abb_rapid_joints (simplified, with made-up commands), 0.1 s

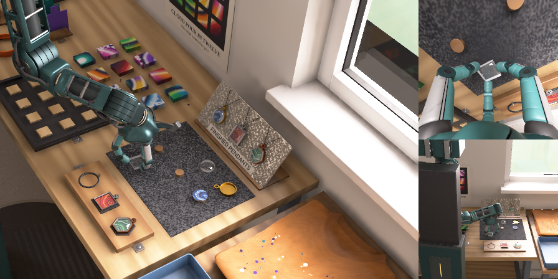R joints 61 0 97 41 -99 90, 284 -222 16, 0 0 -100, -82 -57 0, 38, tips 0 -27 153, 22 13 152, -26 15 152. Torso joints 759. Base. Camera -185 -1383 1300, 36 62 -69, 90 -44 7
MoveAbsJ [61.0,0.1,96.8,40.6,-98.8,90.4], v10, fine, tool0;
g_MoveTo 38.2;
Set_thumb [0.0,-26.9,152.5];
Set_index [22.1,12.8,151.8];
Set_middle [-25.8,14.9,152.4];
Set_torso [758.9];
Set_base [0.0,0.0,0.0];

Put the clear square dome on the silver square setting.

MoveAbsJ [61.3,-0.3,99.5,40.9,-100.0,91.7], v150, fine, tool0;
g_MoveTo 23.5;
Set_thumb [0.0,-20.9,150.5];
Set_index [18.1,9.8,149.8];
Set_middle [-16.2,9.1,149.3];
